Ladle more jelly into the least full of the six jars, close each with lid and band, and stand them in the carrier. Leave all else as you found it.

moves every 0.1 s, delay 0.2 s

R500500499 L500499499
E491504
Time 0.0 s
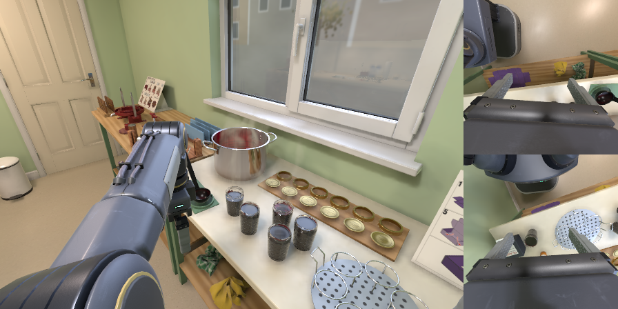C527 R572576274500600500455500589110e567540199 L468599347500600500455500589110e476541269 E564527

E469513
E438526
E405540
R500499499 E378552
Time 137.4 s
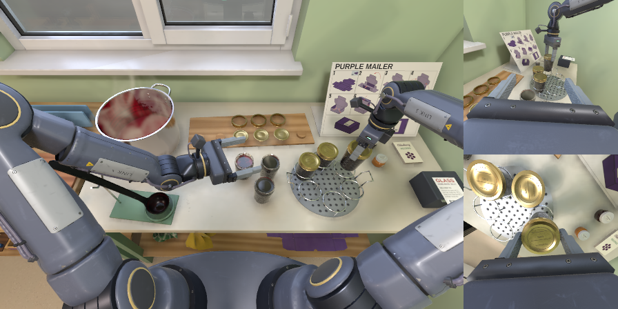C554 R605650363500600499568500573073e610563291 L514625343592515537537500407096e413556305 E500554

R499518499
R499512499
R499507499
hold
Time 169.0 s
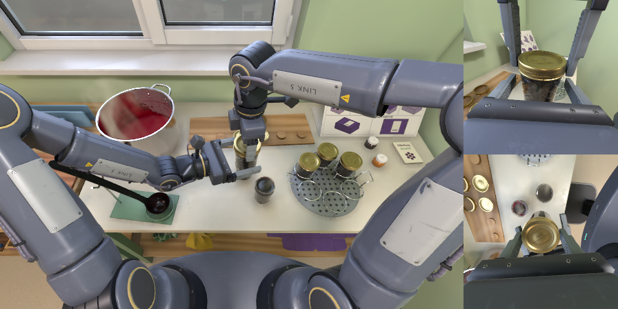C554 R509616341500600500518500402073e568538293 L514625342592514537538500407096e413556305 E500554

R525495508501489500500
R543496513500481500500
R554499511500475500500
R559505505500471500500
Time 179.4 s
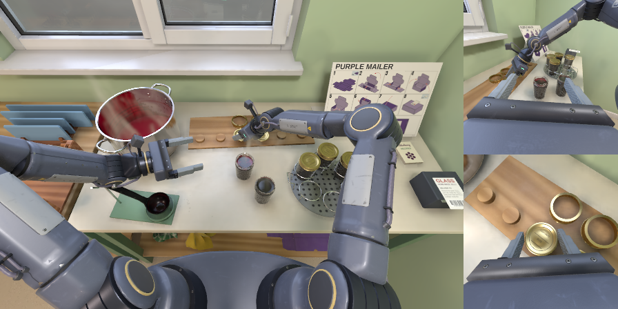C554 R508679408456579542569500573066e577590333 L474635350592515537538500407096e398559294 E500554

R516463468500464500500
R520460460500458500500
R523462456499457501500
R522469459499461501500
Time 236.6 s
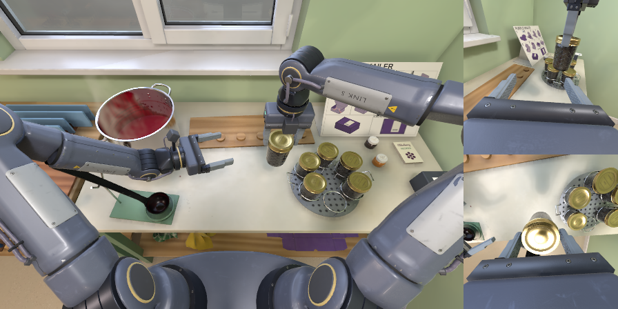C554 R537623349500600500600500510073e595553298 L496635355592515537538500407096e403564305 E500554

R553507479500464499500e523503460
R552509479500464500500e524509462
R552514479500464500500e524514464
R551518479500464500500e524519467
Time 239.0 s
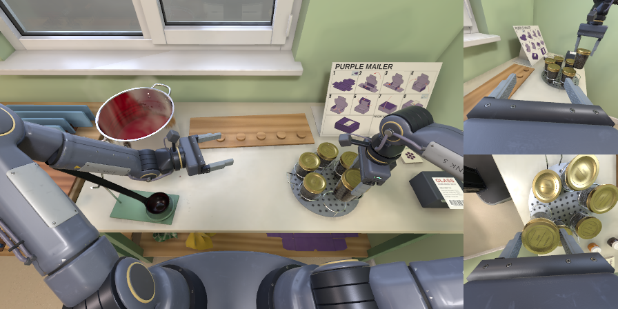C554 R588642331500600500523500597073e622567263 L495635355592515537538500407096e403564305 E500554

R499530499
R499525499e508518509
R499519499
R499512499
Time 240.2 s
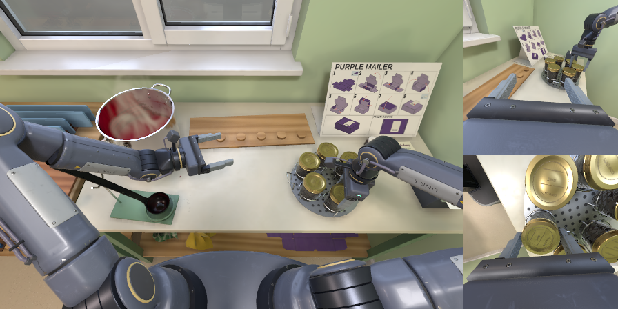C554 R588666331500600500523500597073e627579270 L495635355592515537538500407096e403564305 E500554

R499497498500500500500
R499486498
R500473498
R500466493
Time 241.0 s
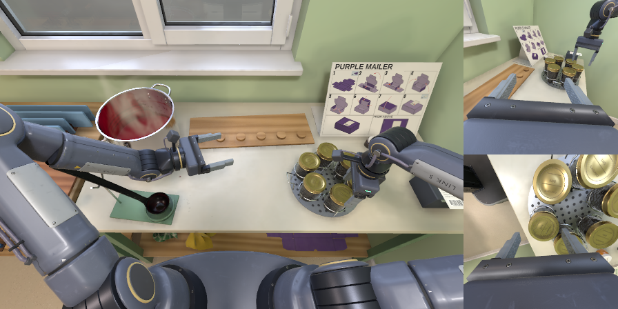C554 R588653328500600501523499597082e624570262 L495635355592515537538500407096e403564305 E500554

R499474475
R500486485
hold
hold
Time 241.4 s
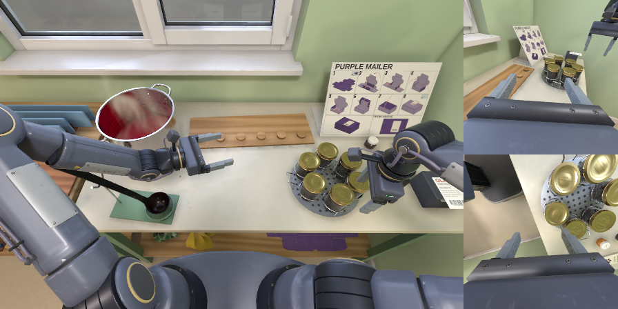C554 R588638317500600501523499597082e618562247 L495635355592515537538500407096e403564306 E500554

hold
hold
hold
hold
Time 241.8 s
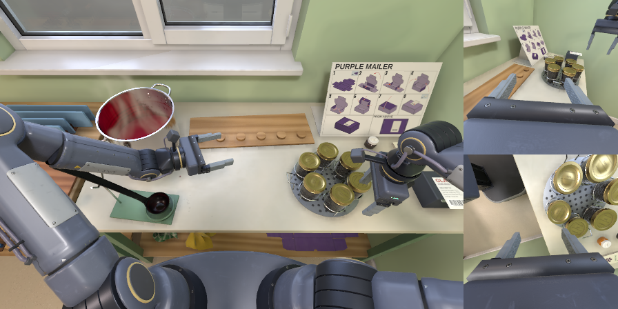C554 R588637316500600500523500597082e618562245 L495635355592515537538500407096e403564305 E500554

hold
hold
hold
hold
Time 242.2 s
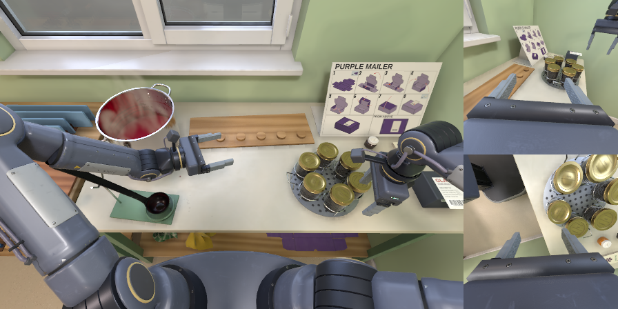C554 R588637316500600500523500597082e618562245 L495635355592515537538500407096e403564305 E500554

hold
hold
hold
hold
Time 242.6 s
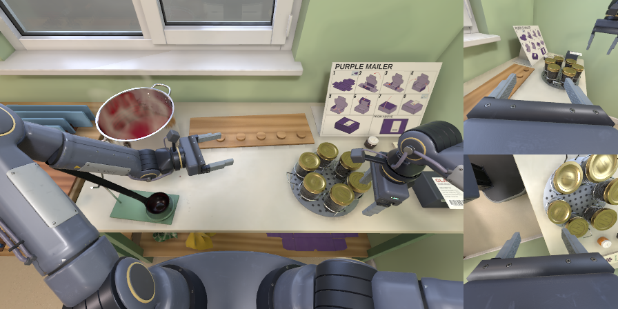C554 R588637316500600500523500597082e618562245 L495635355592515537538500407096e403564305 E500554

hold
hold
hold
hold
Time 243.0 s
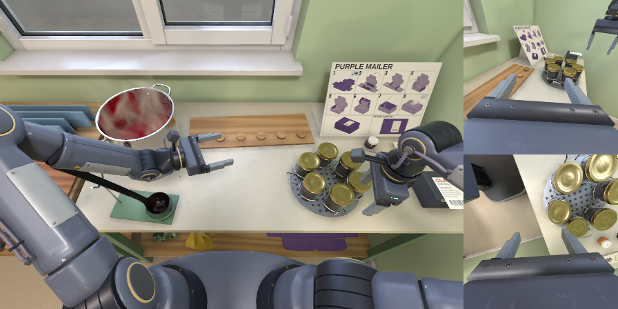C554 R588637316500600500523500597082e618562245 L495635355592515537538500407096e403564305 E500554

done
